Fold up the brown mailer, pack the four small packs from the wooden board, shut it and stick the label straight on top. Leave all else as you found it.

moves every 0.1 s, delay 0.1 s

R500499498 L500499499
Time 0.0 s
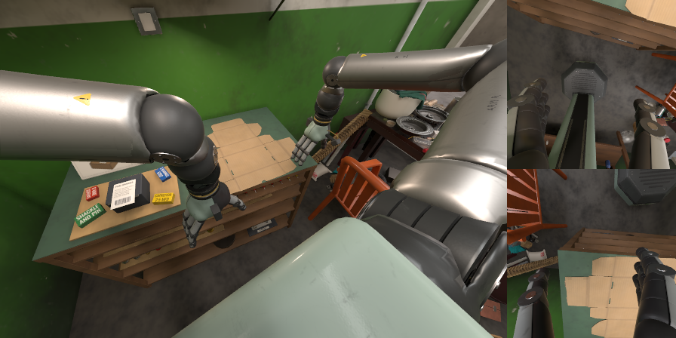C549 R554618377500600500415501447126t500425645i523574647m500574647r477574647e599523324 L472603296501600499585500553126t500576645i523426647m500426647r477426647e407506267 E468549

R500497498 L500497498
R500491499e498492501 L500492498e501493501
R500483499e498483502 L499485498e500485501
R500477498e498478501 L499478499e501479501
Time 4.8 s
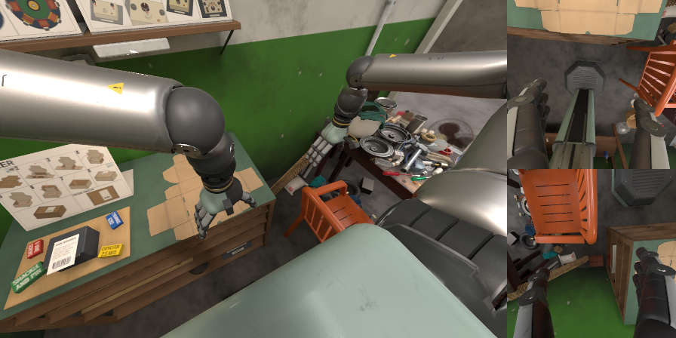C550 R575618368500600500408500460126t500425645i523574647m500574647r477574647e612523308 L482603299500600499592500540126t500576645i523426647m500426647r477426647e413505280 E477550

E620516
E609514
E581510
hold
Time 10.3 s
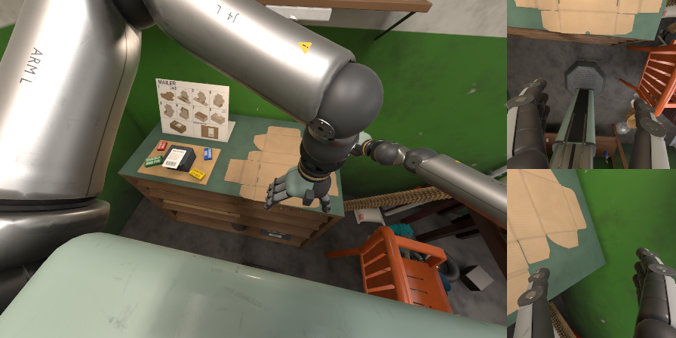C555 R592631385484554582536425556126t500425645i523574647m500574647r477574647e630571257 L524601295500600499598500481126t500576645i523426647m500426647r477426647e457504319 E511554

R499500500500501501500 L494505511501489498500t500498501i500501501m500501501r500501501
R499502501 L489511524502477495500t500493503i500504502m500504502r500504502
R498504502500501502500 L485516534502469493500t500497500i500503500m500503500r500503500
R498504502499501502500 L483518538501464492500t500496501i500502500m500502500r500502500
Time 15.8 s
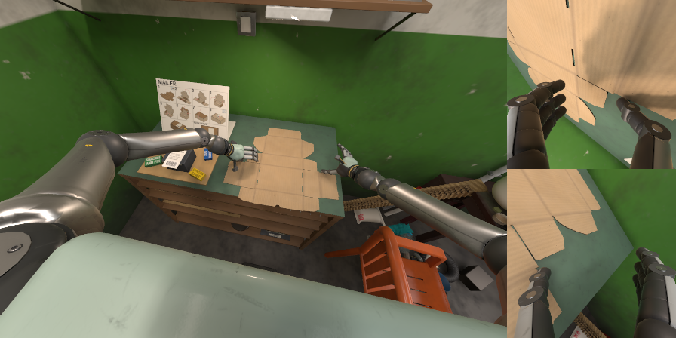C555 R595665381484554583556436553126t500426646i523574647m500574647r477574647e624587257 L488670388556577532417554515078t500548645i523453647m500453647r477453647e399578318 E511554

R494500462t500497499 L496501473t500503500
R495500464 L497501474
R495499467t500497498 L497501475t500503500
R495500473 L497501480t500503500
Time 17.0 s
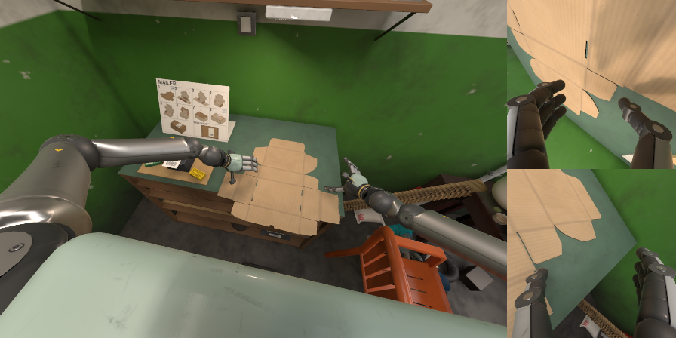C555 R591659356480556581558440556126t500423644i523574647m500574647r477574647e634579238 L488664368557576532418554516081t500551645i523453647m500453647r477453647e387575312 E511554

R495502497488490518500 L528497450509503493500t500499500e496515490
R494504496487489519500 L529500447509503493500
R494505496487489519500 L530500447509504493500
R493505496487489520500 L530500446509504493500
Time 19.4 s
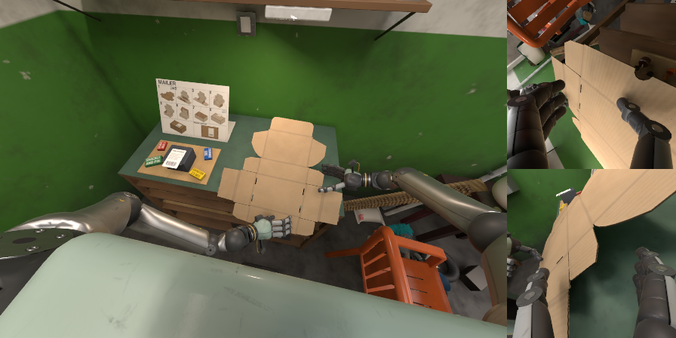C555 R574664355414542528540521589126t500424645i523574647m500574647r477574647e618585269 L523677310578544545437563546078t500549645i523453647m500453647r477453647e401612294 E511554

R462502510505499499500 L499498499
R473507509510498497500 L499494499t500502500
R484510510516497495500 L499489498
R492512508519496495500 L500482497
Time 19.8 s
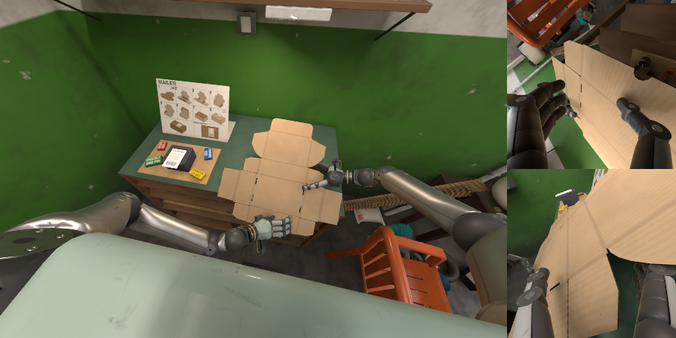C555 R559666359414541530538513591126t500424645i523574647m500574647r477574647e614589271 L523676310578544545437563546078t500549645i523453647m500453647r477453647e401611294 E511554

R495510506519496495500 L498476497
R497510503518497495500 L493473500499500500500
R497511501518497495500 L486472504497500501500t500501500i500498500m500498500r500498500
R497509498518498494500 L471471510494501502500e468463512
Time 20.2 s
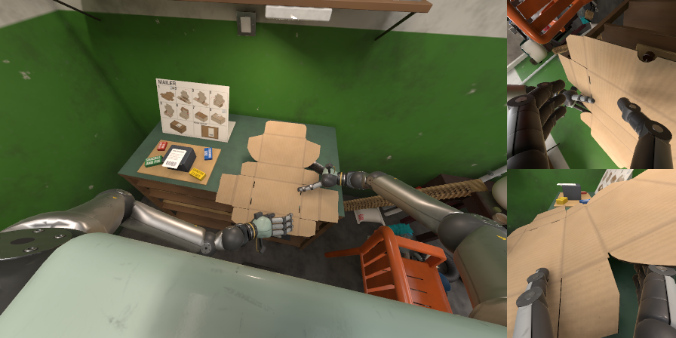C555 R557670363414538535532486594126t500424645i523574647m500574647r477574647e611593272 L522667309577545545437563546080t500550645i523453647m500453647r477453647e397608295 E511554

R496504494519500493500e508504486 L458470514491502503500e457447511
R496497490520501492500 L454473517487501503500t500502500i500498500m500498500r500498500
R495497487522501491500 L456478520483499503500i500498500m500498500r500498500
R495497489522501491500 L465488527478494502500t500502500
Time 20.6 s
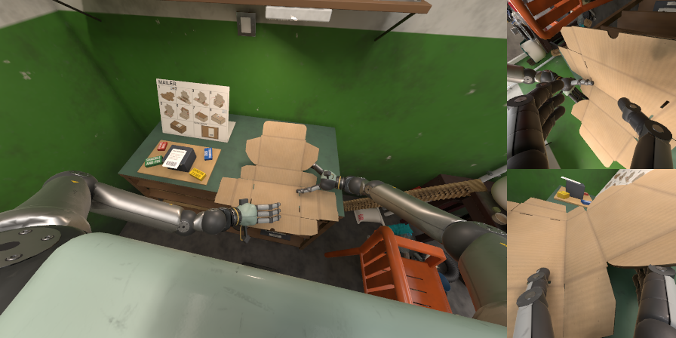C555 R556670362416534543529461588126t500426645i523573647m500574647r477574647e614594267 L507655315576553537435566538082t500551645i523451647m500451647r477451647e380588298 E511554

R495498490521501491500i500501499 L473497534473490502500
R496498492521501492500t500494498 L477503538470488502500
R497499492520501492500t500492498 L478505538470487502500
R498500492519501492500t500491497 L479505538470487502500e508484516
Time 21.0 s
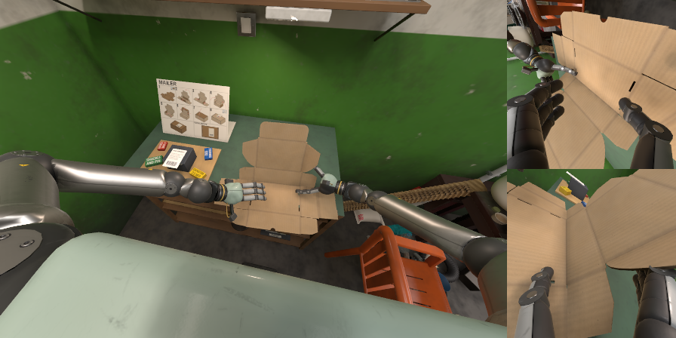C555 R554666358419529551524437574126t500430647i523574646m500574647r477574647e619594259 L493653329571566524431573503085t500552645i523449647m500449647r477449647e373573300 E511554

R498501493517501493500t500490496i500501500 L480505538469487502500e512486519
R498502494515501494500t500489495 L479505538469486503500
R498503495512501494500t500487494 L480505537469486503500
R499504497509501495500t500486493 L480506537470487502500
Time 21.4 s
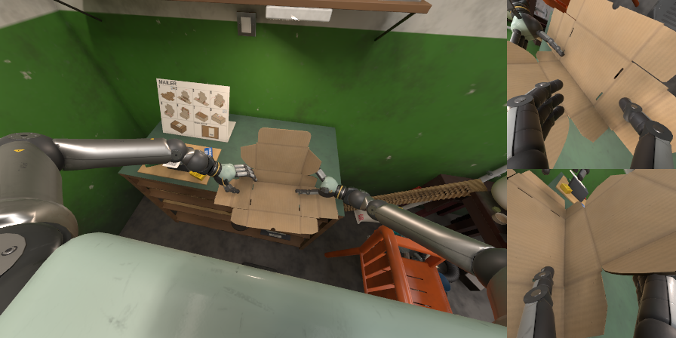C555 R553664355421523557521423560126t500430648i523575646m500574647r477574647e621595255 L484655345566575504434561457085t500552645i523449647m500449647r477449647e378567307 E511554

Rt500485492i500500501 L480506537470487502500
Rt500484492 L479506537470487502500
Rt500484492i500499501 L480505537471487502500e544501530
Rt500483492i500498501 L482505532474488502500e548500528
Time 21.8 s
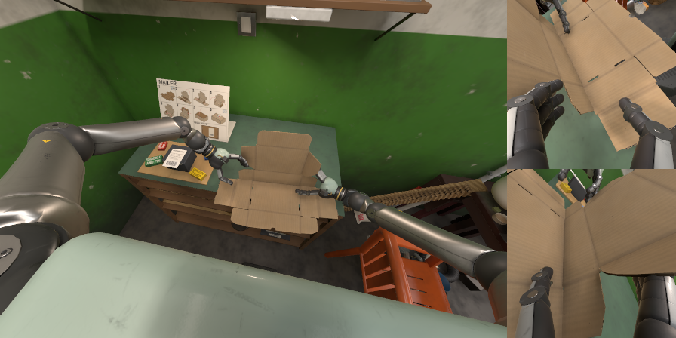C555 R553663355422521558520419556126t500429647i523576646m500574647r477574647e621595253 L475658360566573482445531423084t500552645i523450647m500450647r477450647e389568316 E511554

Rt500483491i500497501 L486503527479490502500
Rt500482491 L492502515488494501500
Rt500482490
Rt500481490i500498500
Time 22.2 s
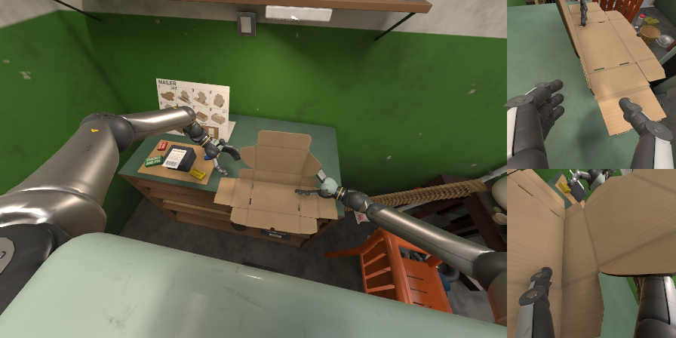C555 R553663354421520559520419555126t500428646i523575647m500574647r477574647e621596253 L469659371568566470457504410085t500552645i523449647m500449647r477449647e407569325 E511554

Ri500498500
Rt500481490
Rt500480489
hold
Rt500480489 L501500500
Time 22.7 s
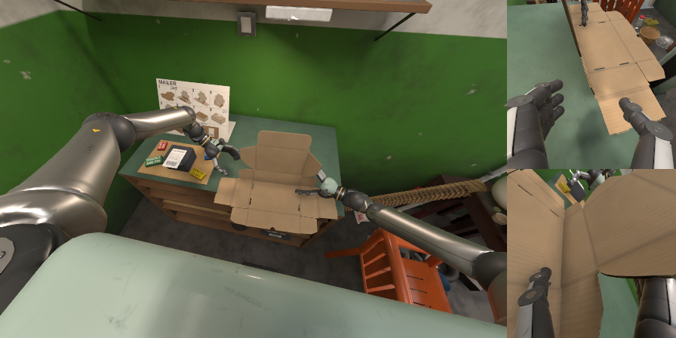C555 R553663355422520559520419555126t500427646i523574646m500574647r477574647e621596253 L469659371568567470457504410085t500552645i523449647m500449647r477449647e407569325 E511554

Rt500480489
Rt500479489 L500500499
hold
Rt500479488
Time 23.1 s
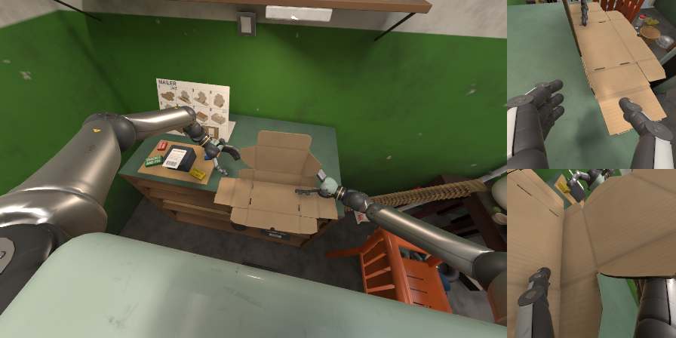C555 R553662355422520559520419554126t500426646i523573647m500574647r477574647e621596253 L469660371568567470457504410085t500552645i523449647m500449647r477449647e407569325 E511554

R500509496502500496500 L497502492500498500500
R500509495504500496500 L492505480500494500500
R500508494505500495500t500478487i500500501 L496511474500492500500
R500508494506501495500i500501500 L509519475500494500500
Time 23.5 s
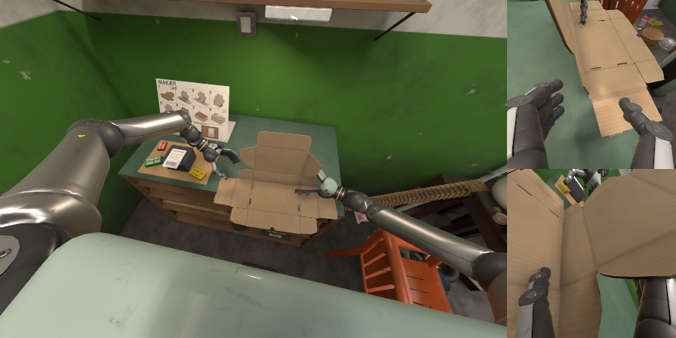C555 R552662354422519559520417553126t500426646i523573647m500574647r477574647e621596253 L467661366570567474462503408085t500552645i523449647m500449647r477449647e400571321 E511554

R501508495505500496500 L516521475500497500500
R501509496503500496500t500478487 L512514472
R501510496 L507506469
R501510496 L507500466
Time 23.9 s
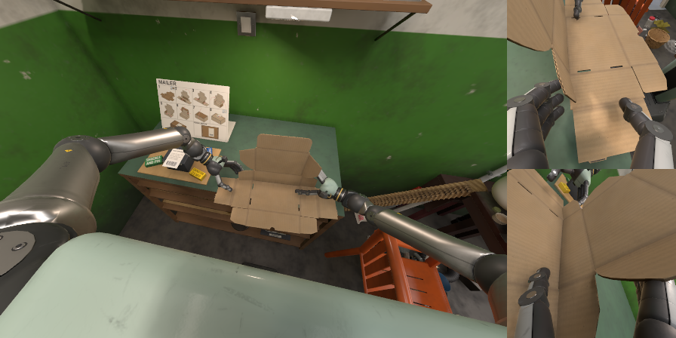C555 R552662354422517560519415549126t500425645i523574647m500574647r477574647e621596252 L472669354570567477466503406085t500552645i523448646m500449647r477449647e391577314 E511554

R501510496502500497500t500478486 L513498466500499499500
L521498471500497499500i500503500e490503491
L528499478500494500500i500504500
L533499484500488500500
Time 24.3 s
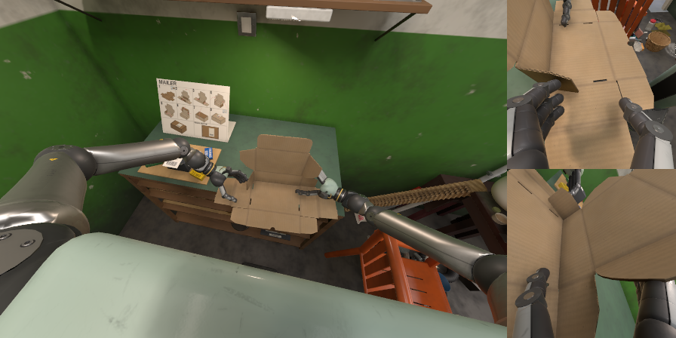C555 R553662354422516560519414548126t500425644i523574647m500574647r477574647e621597252 L480668342572567479469504405085t500552645i523447646m500449647r477449647e384579308 E511554

L535500489500482500500i500503501
L536500494500476500500i500502501
L536500501501474500500
L535500507501473499500
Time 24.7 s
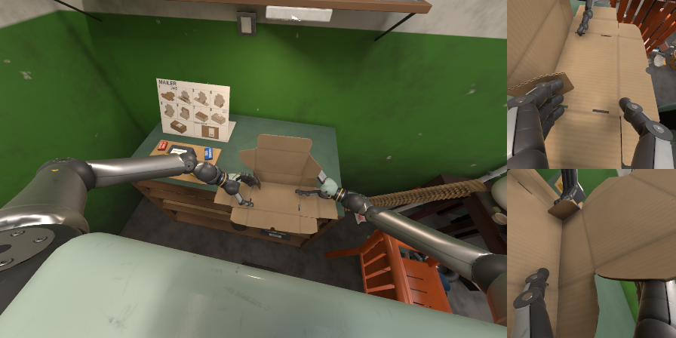C555 R552662354422516560519414548126t500424644i523574647m500574647r477574647e621597252 L495669338574567501499503400085t500552645i523451647m500449647r477449647e383585303 E511554

Rt500479488 L527500509501478499500
L515501506500487500500i500499500
L499500501500500500500i500498500e501497503
Rt500480489 L482499494501515500500
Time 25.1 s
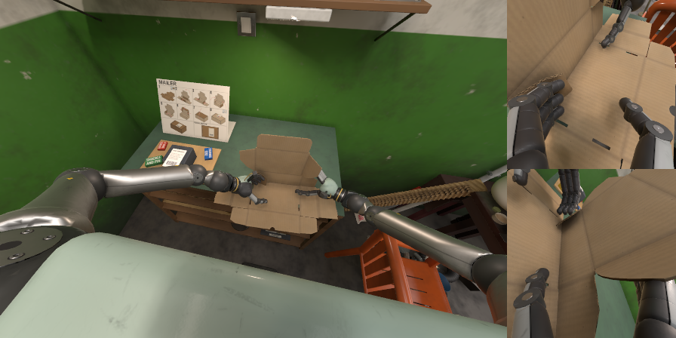C555 R552662354422516560519414548126t500424644i523574647m500574647r477574647e621597252 L504669342572567520524503403085t500553645i523452647m500449647r477449647e386592301 E511554

L468499493501525500500i500497500
Rt500481490 L459500495499531500500i500497499
L456499501500531501500
Rt500481489 L457497507502527501500
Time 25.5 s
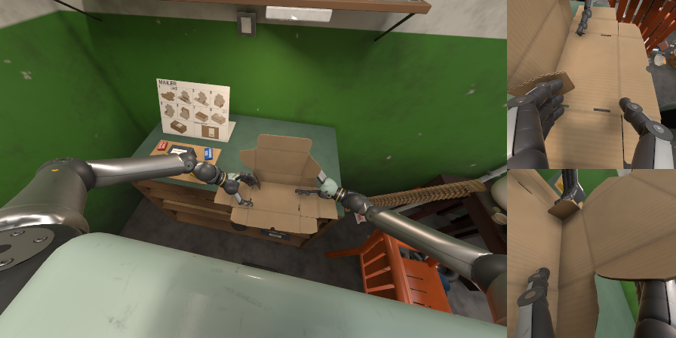C555 R553662354422516560519414548126t500425645i523574647m500574647r477574647e621597252 L490668339574567493487504401086t500553645i523449647m500449647r477449647e383584303 E511554

L470494504508522501500i500499500
L489489495517517501500i500501500e492483501
L504486486525515501500i500501500
L512484481528514501500
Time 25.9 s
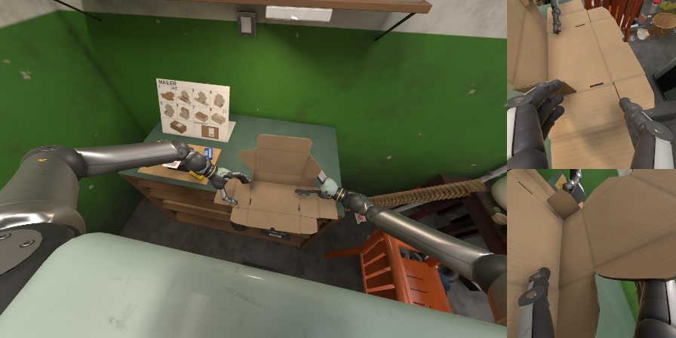C555 R552662354422517560519415548126t500425645i523574646m500574647r477574647e621596252 L480665338569571485458522412085t500552645i523449646m500449647r477449647e381577306 E511554

Rt500480488 L515484479529514501500
L516484478530514501500
Rt500479488 L517484478530513501500
L517484479529513501500
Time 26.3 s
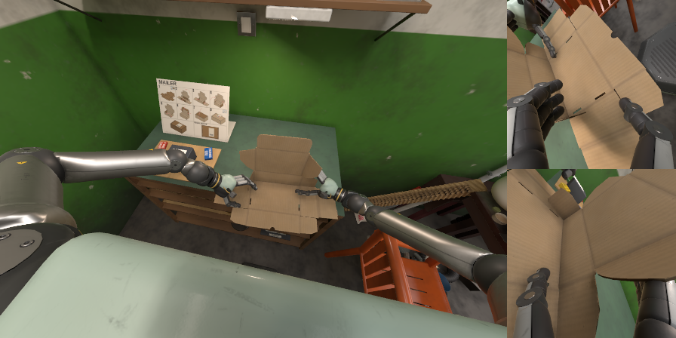C555 R552662354422516560519414548126t500425645i523574646m500574647r477574647e621596252 L487658330566575504441555441085t500552645i523449646m500449647r477449647e375574301 E511554

L516484479529514501500
Rt500480488i500499500 L516485479530514501500e496506492
L516485479530514500500e497508492
Re499500503 L516485479530514500500e498512490
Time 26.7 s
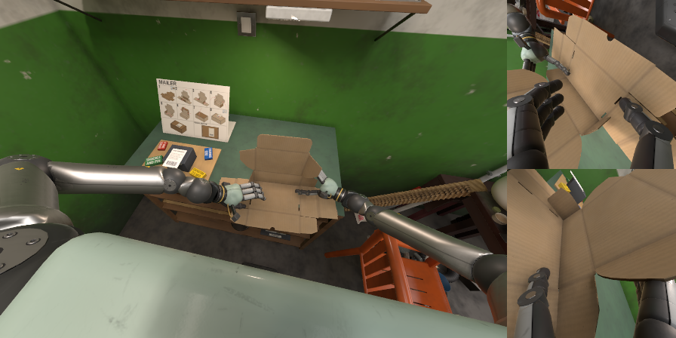C555 R552662354422516560519414548126t500425645i523574647m500574647r477574647e621596252 L494651321568570523432572483085t500552645i523449646m500449647r477449647e373575298 E511554

Rt500480489 L519490477529512500500
L524498474526508501500
Rt500481489 L529508470523504501500
L534519467519500501500
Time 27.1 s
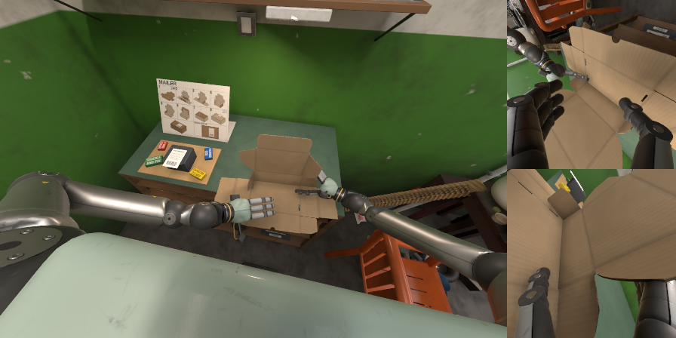C555 R553662354422517560519414548126t500425645i523574646m500574647r477574647e621596253 L504648311572558539431569523085t500552645i523449646m500449647r477449647e375585294 E511554

L537526465517497500500
Ri500499501 L539528462517496500500e560574458
L540529462518495501500e564563453
Ri500499501 L541531464518494501500e565551450
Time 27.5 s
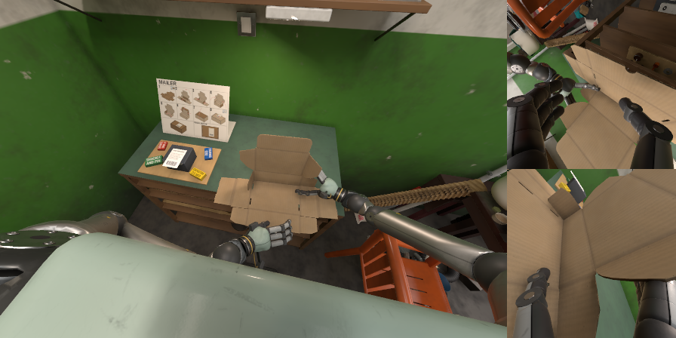C555 R552662354422517560519414548126t500425645i523574646m500574647r477574647e621596253 L519659296569547555429560537085t500552645i523449646m500449647r477449647e394615282 E511554

Rt500481490 L539530471517493501500
Rt500482490 L537530482516493502500e556527448
L532529492513492503500e550517449
Rt500482490 L526527496510492504500e544510454
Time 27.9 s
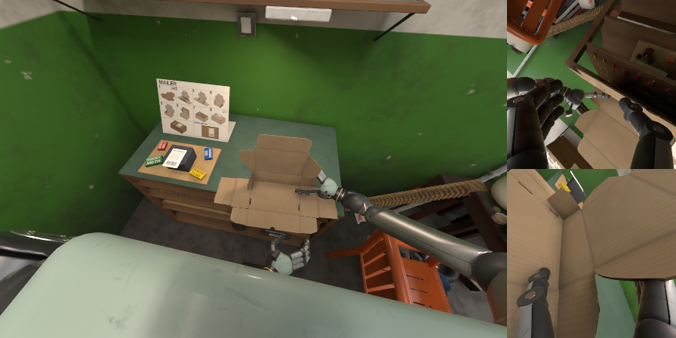C555 R552662354422516560519414548126t500426645i523574647m500574647r477574647e621596254 L535672287561534572423548543085t500552645i523449646m500449647r477449647e421633261 E511554

L519520499508494503500e535505468
Rt500483491 L509510500e518501486
hold
Ri500498500
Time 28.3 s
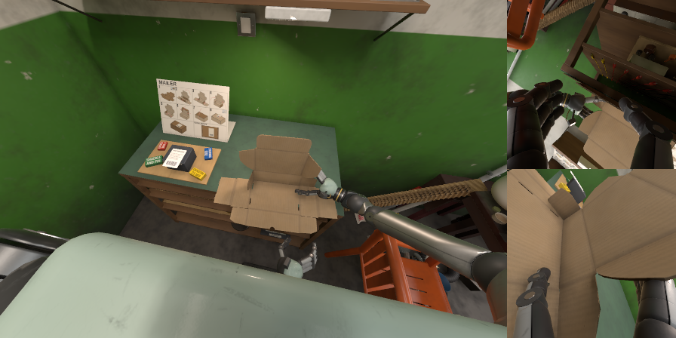C555 R552662354422516560519414548126t500426645i523574647m500574647r477574647e620596254 L542679286554528579419541541085t500552645i523449646m500449647r477449647e435636247 E511554

hold
Rt500484492
hold
L499500501
Ri500500501
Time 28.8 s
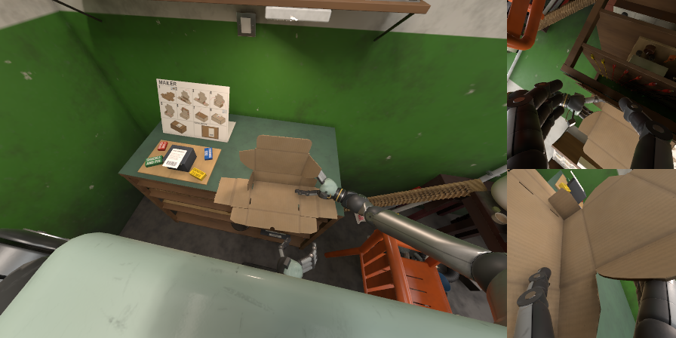C555 R552662354422516560519414548126t500427646i523573647m500574647r477574647e621596254 L542679286554529579419541541085t500552645i523449646m500449647r477449647e435636247 E511554

hold
hold
Ri500499500
L500499504
L502498516501500501500
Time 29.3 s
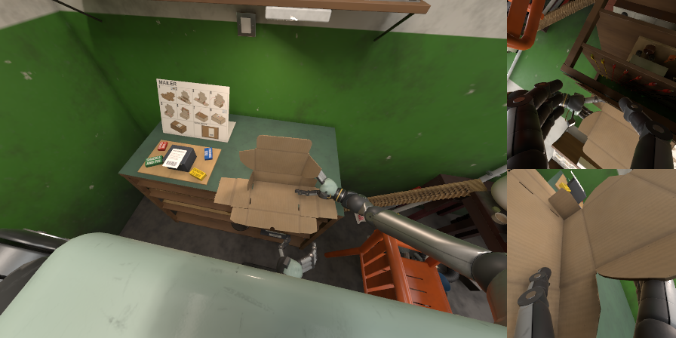C555 R552662354422516560519414548126t500427646i523574647m500574647r477574647e621596254 L542679287555529579419541541085t500552645i523449646m500449647r477449647e435636247 E511554

L503493524498500499500
L502482524490500496500
L500471522482500492500
L498464520475500489500
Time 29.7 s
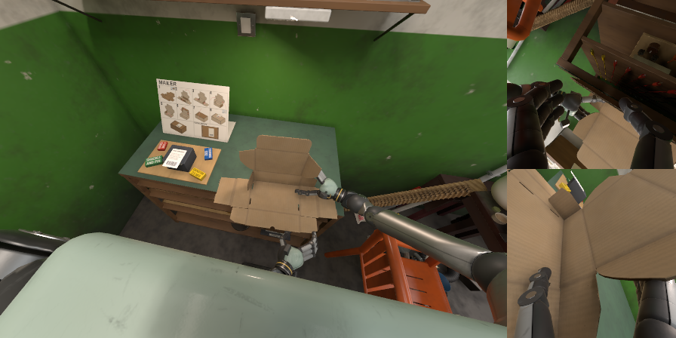C555 R552662354422517560519414548126t500427646i523574647m500574647r477574647e620596254 L543674296555535576420548536085t500552645i523449646m500449647r477449647e432635252 E511554

L497462522472500487500e471493530
Rt500482491 L498464528471501487500
L498469533473501488500
L498476535478500490500t500498500
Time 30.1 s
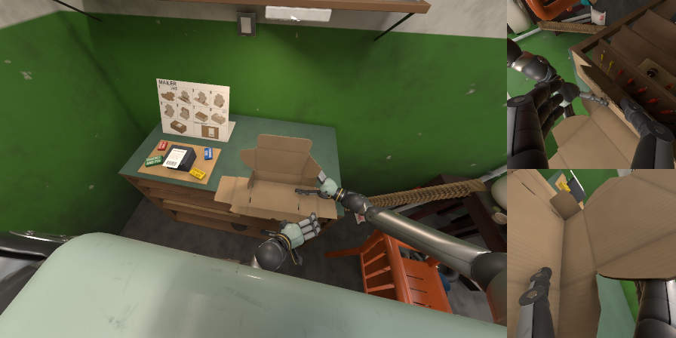C555 R552662354422516560519414548126t500427646i523574647m500574647r477574647e621596254 L542660305564552557432573510087t500554645i523449646m500449647r477449647e421632264 E511554

Rt500481490 L499484537483500492500t500497500
Rt500480489 L500494539489501495500
L502502540495501497500t500497500
Rt500479488 L502506530498501499500
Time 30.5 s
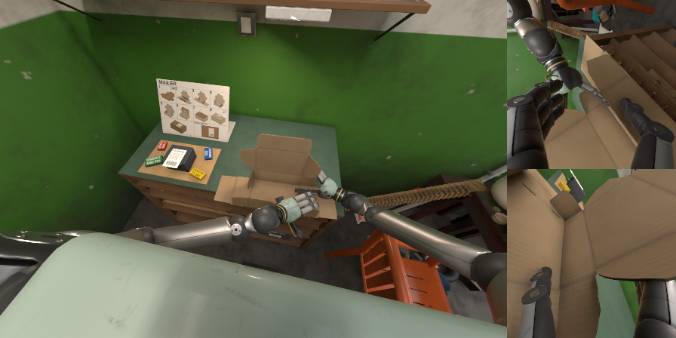C555 R552662354422516560519414547126t500428647i523574647m500574647r477574647e621596253 L543654320569556545440580492086t500553645i523449646m500449647r477449647e414628275 E511554

L500504514
Rt500478487i500500501 L498500488502500501500t500498501
L496496465505500501500
Rt500477487 L497501456510501503500e500509472
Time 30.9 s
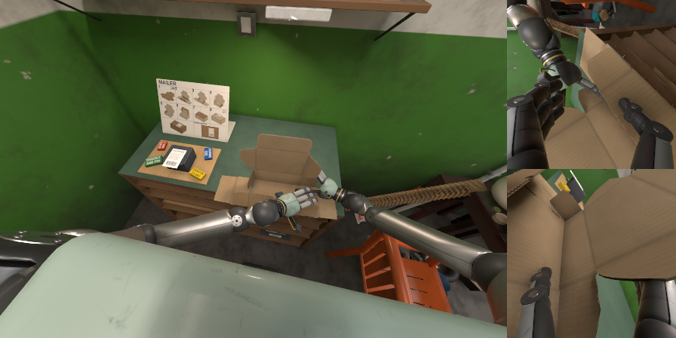C555 R552662354422516560519414548126t500427646i523575647m500574647r477574647e621596253 L543655321569556545440580493084t500551645i523449646m500449647r477449647e414627276 E511554

Rt500477487i500499500 L498510461515501506500e510512467
L493514468515500506500
Rt500477486 L482515480511500502500t500501500
Ri500499500 L468514494503500496500
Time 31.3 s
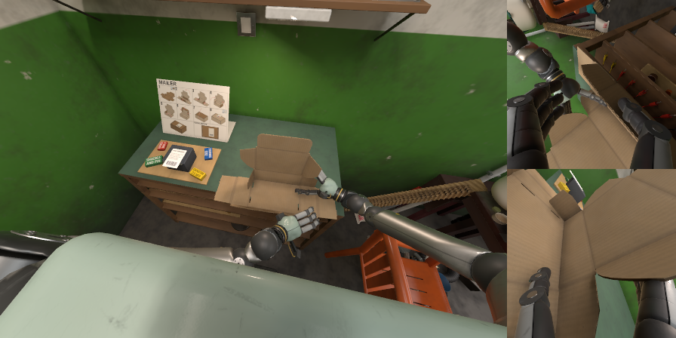C555 R552662355422516560519414547126t500426646i523574647m500574647r477574647e620596253 L540659306566552555435575508084t500551645i523449646m500449647r477449647e415631265 E511554

L452509509491501489500
L442505518482502483500e425455526
Rt500476485 L439505520478502481500e429445526
L440505520477503482500
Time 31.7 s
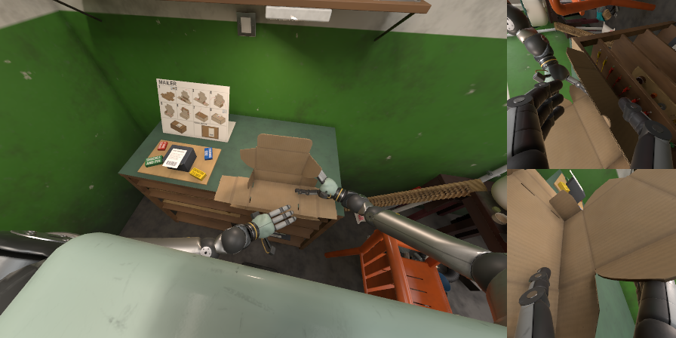C555 R553662355422516560519414547126t500426646i523574647m500574647r477574647e621596253 L519662310576546547450586497084t500552645i523449646m500449647r477449647e392620268 E511554

Rt500476485 L439504519477503482500
L440505519478503481500
L440505520478503481500
Rt500476486 L444505519479502483500
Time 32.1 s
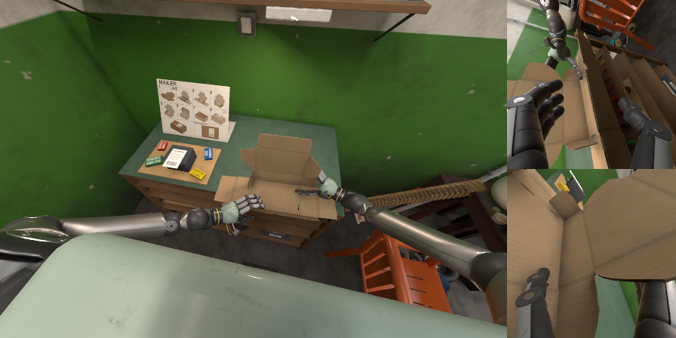C555 R553662355422516560519414547126t500425645i523574647m500574647r477574647e621596253 L493664317589535529474591468085t500552645i523449646m500449647r477449647e371598272 E511554

L451504517482502485500
Rt500477486 L465502511487502488500
Rt500477486 L484501505494501494500
hold
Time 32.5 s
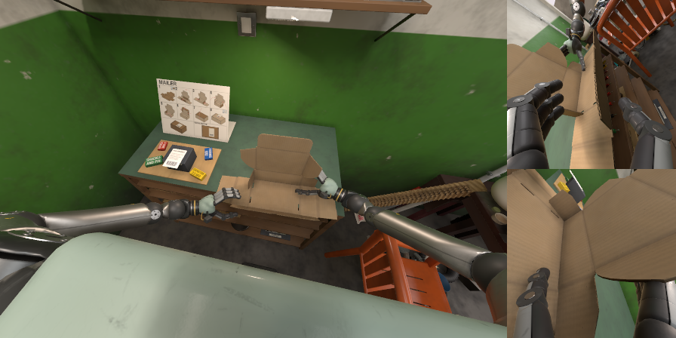C555 R553662354422516560519414547126t500425645i523574647m500574647r477574647e621596253 L474666323595523520491585448085t500552645i523449646m500449647r477449647e366591272 E511554

Rt500478487 L502499499
Ri500500499
L500498505
Ri500501500 L500495516500502500500
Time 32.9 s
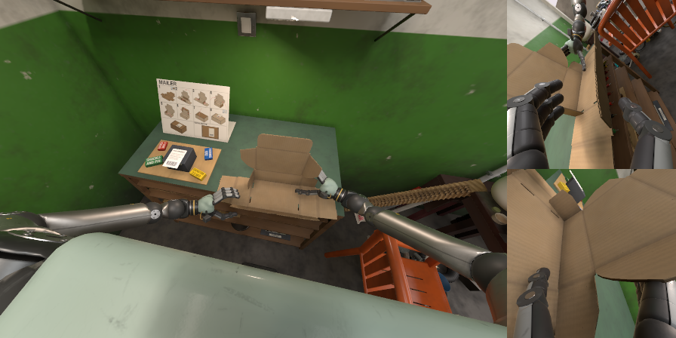C555 R553662355422516561519414547126t500425645i523573646m500574647r477574647e621596253 L474665323595522520491585448085t500552645i523449646m500449647r477449647e366591272 E511554

Ri500501500 L502490525500503500500
L507484529
Rt500478487 L514482527500502500500
L522483523500505500500t500500499
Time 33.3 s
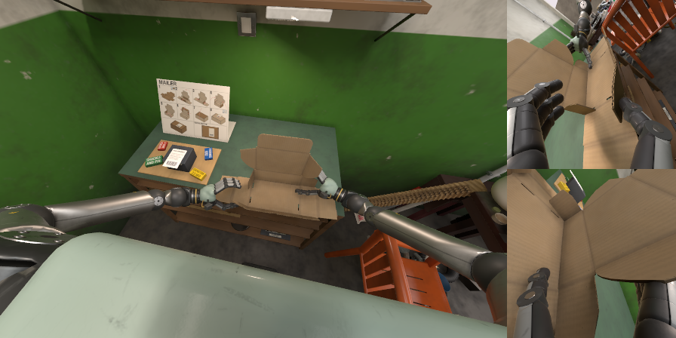C555 R553662354422516560519414547126t500425645i523575646m500574647r477574647e621596253 L476660334596522517490585448086t500553645i523449646m500449647r477449647e368591276 E511554

L529487516500508500500e516505526
L534491509501512501500
Ri500499501 L536495502501515501500
L536500494500517500500t500497500
